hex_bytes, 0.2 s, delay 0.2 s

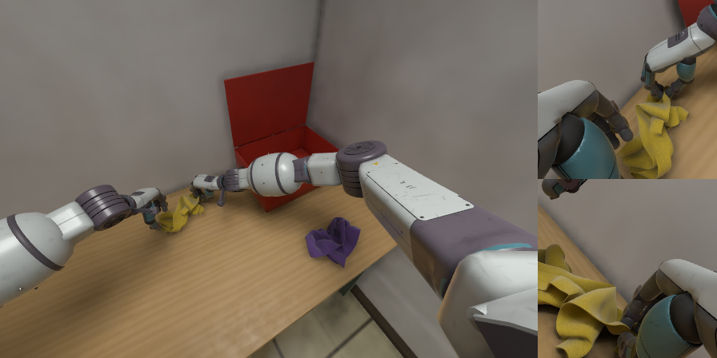R -303 716 606, -34 93 16, -85 -38 37, 0, tips 23 53 148, 30 73 151, 6 75 151. L -384 608 420, -1 100 3, 15 3 -99, 54, tips 22 -21 153, 30 -95 155, 5 -96 155. Base. Head -12 45. Camera 1546, 0 71 71, 100 0 0

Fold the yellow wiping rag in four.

800800800800800800FC87FA79B83680283E81F80181181A8008008008008008008B8800800800800800800800800800800800800800800
